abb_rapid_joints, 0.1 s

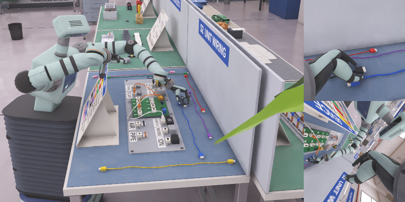R joints 141 106 -101 107 -27 64 23, 511 -232 1151, 77 56 -31, -59 80 -4, 20, tips 13 17 104, 13 62 105, 6 37 63. L joints 108 42 -104 70 -137 36 -63, 765 68 817, 28 -57 -77, -89 -46 1, 20, tips 13 -17 105, 13 -62 106, 5 -37 63. Torso joints 120. Base. Camera 907 -1742 1660, -16 89 -42, 99 17 -2
T_ROB_R: MoveAbsJ [141.1,106.5,-101.2,106.5,-26.7,63.9,23.3], vmax, fine, tool0;
T_ROB_R: g_MoveTo 19.8;
T_ROB_R: Set_thumb [13.0,17.0,104.4];
T_ROB_R: Set_index [12.9,62.1,105.2];
T_ROB_R: Set_middle [5.6,36.5,62.5];
T_ROB_L: MoveAbsJ [108.4,42.2,-103.7,70.4,-136.9,36.4,-62.6], vmax, fine, tool0;
T_ROB_L: g_MoveTo 19.8;
T_ROB_L: Set_thumb [12.7,-16.8,104.7];
T_ROB_L: Set_index [12.6,-61.6,105.8];
T_ROB_L: Set_middle [5.4,-36.8,62.8];
Set_torso [119.6];
Set_base [0.0,0.0,0.0];

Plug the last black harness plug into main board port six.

T_ROB_R: MoveAbsJ [141.0,106.4,-101.3,106.4,-26.6,63.9,23.2], vmax, fine, tool0;
T_ROB_R: g_MoveTo 19.6;
T_ROB_R: Set_thumb [13.3,16.7,104.4];
T_ROB_R: Set_index [12.8,62.4,105.3];
T_ROB_R: Set_middle [5.6,36.6,62.6];
T_ROB_L: MoveAbsJ [107.7,41.1,-103.6,69.1,-137.5,36.1,-62.2], vmax, fine, tool0;
T_ROB_L: Set_thumb [12.6,-16.7,104.7];
T_ROB_L: Set_index [12.6,-62.1,105.8];
T_ROB_L: Set_middle [5.3,-36.8,62.8];
